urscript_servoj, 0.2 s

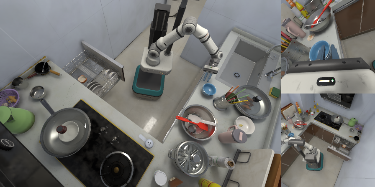R joints -81 27 100 115 -77 151, 333 481 911, 86 -21 -47, -40 -84 -37, 19. Torso joints 304. Base. Camera 979 -21 1857, -40 -4 -92, -17 98 3
servoj([-1.4168, 0.4780, 1.7512, 2.0111, -1.3427, 2.6314])
rq_move(210)
set_torso([0.304])
set_base([0.000, 0.000, 0.0000])

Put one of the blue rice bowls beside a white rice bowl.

servoj([-1.4044, 0.4808, 1.7570, 2.0028, -1.3296, 2.6346])
